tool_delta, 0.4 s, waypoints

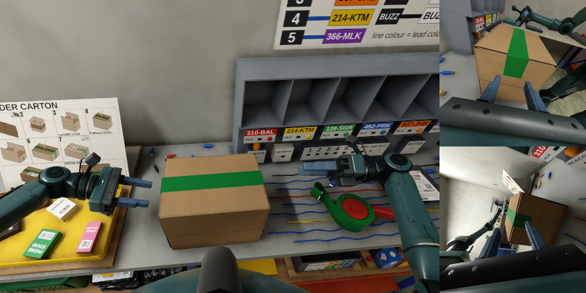R 225 439 368, -99 12 8, 14 88 46, 52. L -199 496 331, 93 35 8, 9 -1 -100, 50. Base. Head 0 44. Camera 656, 0 70 72, 100 0 0

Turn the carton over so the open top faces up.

R494499543518482449500 L489500513500510500500 B500500500
